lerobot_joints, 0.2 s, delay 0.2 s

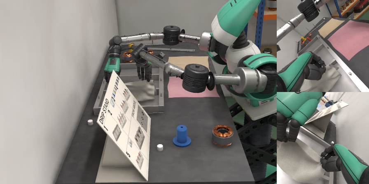R joints 112 39 -92 58 123 -72 -56, 666 -194 92, 1 0 -100, 31 95 0, 0, tips 18 54 119, 22 62 127, 4 51 123, -12 51 122, -28 53 109. L joints 114 6 -89 67 125 -70 -50, 509 -147 113, 0 0 -100, 31 95 0, 0, tips 17 -50 120, 21 -61 126, 4 -50 123, -13 -51 122, -28 -53 109. Torso joints 143. Base. Camera 722 1360 845, -9 -88 -46, -99 14 -7
{"right_j1.pos": 112.3, "right_j2.pos": 38.7, "right_j3.pos": -91.9, "right_j4.pos": 58.5, "right_j5.pos": 123.2, "right_j6.pos": -72.4, "right_j7.pos": -55.8, "right_grip.pos": 0, "right_thumb_x.pos": 17.6, "right_thumb_y.pos": 53.7, "right_thumb_z.pos": 118.5, "right_index_x.pos": 22.3, "right_index_y.pos": 62.4, "right_index_z.pos": 126.5, "right_middle_x.pos": 3.9, "right_middle_y.pos": 51.0, "right_middle_z.pos": 122.8, "right_ring_x.pos": -12.3, "right_ring_y.pos": 50.9, "right_ring_z.pos": 121.7, "right_little_x.pos": -27.7, "right_little_y.pos": 52.9, "right_little_z.pos": 109.3, "left_j1.pos": 114.5, "left_j2.pos": 6.0, "left_j3.pos": -89.3, "left_j4.pos": 67.2, "left_j5.pos": 125.3, "left_j6.pos": -69.8, "left_j7.pos": -50.0, "left_grip.pos": 0, "left_thumb_x.pos": 17.5, "left_thumb_y.pos": -50.3, "left_thumb_z.pos": 120.1, "left_index_x.pos": 20.9, "left_index_y.pos": -60.6, "left_index_z.pos": 125.9, "left_middle_x.pos": 4.0, "left_middle_y.pos": -50.2, "left_middle_z.pos": 122.6, "left_ring_x.pos": -12.6, "left_ring_y.pos": -51.1, "left_ring_z.pos": 122.1, "left_little_x.pos": -27.8, "left_little_y.pos": -52.7, "left_little_z.pos": 109.4, "t1.pos": 142.5, "forward.pos": 0.0, "left.pos": 0.0, "turn_left.pos": 0.0}

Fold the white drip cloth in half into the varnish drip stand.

{"right_j1.pos": 112.0, "right_j2.pos": 34.8, "right_j3.pos": -93.1, "right_j4.pos": 54.5, "right_j5.pos": 124.8, "right_j6.pos": -72.5, "right_j7.pos": -58.1, "right_grip.pos": 0, "right_thumb_x.pos": 20.8, "right_thumb_y.pos": 79.6, "right_thumb_z.pos": 100.3, "right_index_x.pos": 19.6, "right_index_y.pos": 32.4, "right_index_z.pos": 113.0, "right_middle_x.pos": 4.8, "right_middle_y.pos": 44.1, "right_middle_z.pos": 119.3, "right_ring_x.pos": -12.3, "right_ring_y.pos": 50.8, "right_ring_z.pos": 121.7, "right_little_x.pos": -27.6, "right_little_y.pos": 52.9, "right_little_z.pos": 109.4, "left_j1.pos": 113.5, "left_j2.pos": 8.8, "left_j3.pos": -89.8, "left_j4.pos": 69.8, "left_j5.pos": 124.3, "left_j6.pos": -68.5, "left_j7.pos": -49.3, "left_grip.pos": 0, "left_thumb_x.pos": 21.5, "left_thumb_y.pos": -80.9, "left_thumb_z.pos": 99.0, "left_index_x.pos": 19.6, "left_index_y.pos": -32.0, "left_index_z.pos": 112.7, "left_middle_x.pos": 4.7, "left_middle_y.pos": -43.3, "left_middle_z.pos": 118.7, "left_ring_x.pos": -12.6, "left_ring_y.pos": -51.5, "left_ring_z.pos": 122.0, "left_little_x.pos": -27.7, "left_little_y.pos": -52.7, "left_little_z.pos": 109.4, "t1.pos": 143.2, "forward.pos": 0.0, "left.pos": 0.0, "turn_left.pos": 0.0}
